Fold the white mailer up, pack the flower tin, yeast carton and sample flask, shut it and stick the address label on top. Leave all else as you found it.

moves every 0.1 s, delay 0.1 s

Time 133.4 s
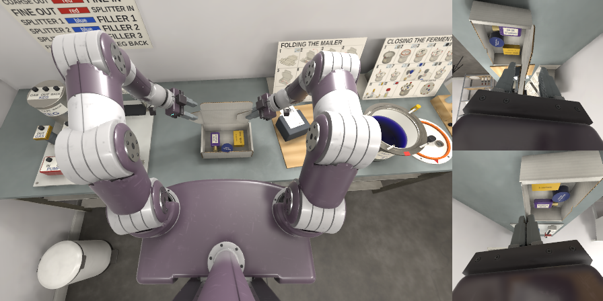C566 R524681372435576510505518402007e557580328 L467667367557580518494482598049e441562319 E500566

L479500531501499506500
L494520528500500502500
L507534521499500498500
L515542514499500495500
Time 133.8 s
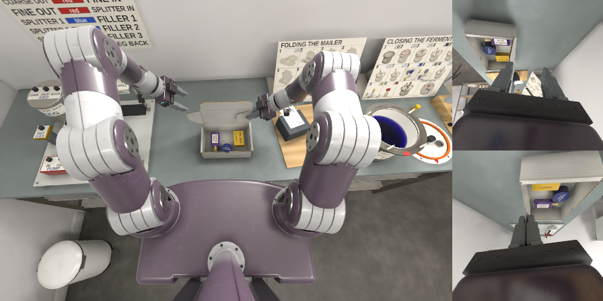C566 R524681372435576510505517402007e557580328 L459666378551584519495481598058e439564323 E500566

L514537501500501495503
L506523484500501497500
L502511474501500497504
Re500502500 L505506472501500496500e496498496
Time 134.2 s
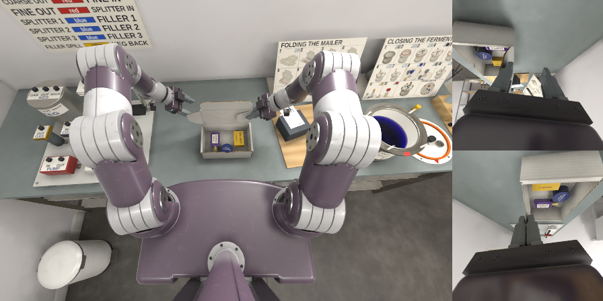C566 R524681372435576510506517402007e557580328 L463681378556581517495483598058e439577329 E500566

L511504476501501496507
R500499501500502500500 L517504481500501496500
L522503488500501496496
L525501495500501497500
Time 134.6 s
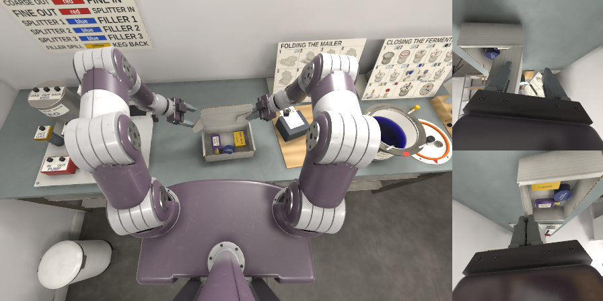C566 R524682372435576508507517402007e557581328 L467684368561577518494482598064e439577328 E500566

L525499501500501498487
L524499504
L518498504
hold
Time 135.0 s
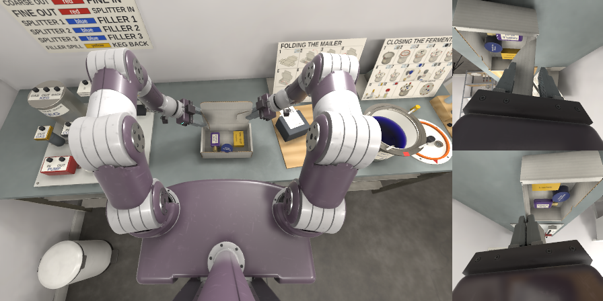C566 R524682372435576510505517402007e557581328 L478684368563575517495482598047e444578328 E500566

L502499500
L500499499500499499460
L500499499500500499460
L500500499500500500482
